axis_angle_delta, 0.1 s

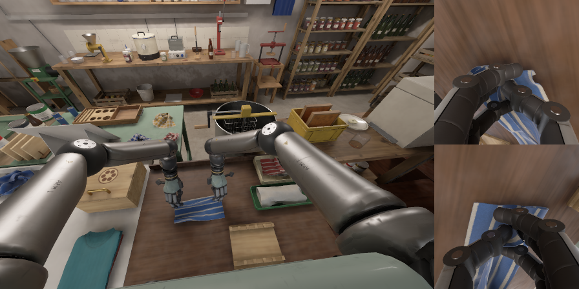R 452 -46 36, -48 4 -88, -79 -46 41, 0, tips 0 -3 143, 23 -4 142, 0 12 150, -23 -4 143. L 443 161 40, -50 -4 -87, 79 -44 -43, 0, tips 0 3 143, 23 7 143, 0 -12 150, -23 6 143. Base. Camera 137 -8 778, 68 -8 -73, -11 -99 0

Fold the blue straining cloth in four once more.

right position: 0.0 0.0 -0.1; rotation: 0.41 0.91 0.10 0.5; thumb: 0.0 1.3 -0.7; index: 0.0 -0.1 0.0; middle: 0.0 -1.9 -0.8; ring: 0.0 -0.1 0.0
left position: 0.1 0.0 -0.2; rotation: 0.03 0.98 0.21 0.4; thumb: 0.0 -1.2 -0.6; index: 0.0 0.0 0.0; middle: 0.0 1.8 -0.7; ring: 0.0 0.0 0.0
base: 0.0 0.0 0.0
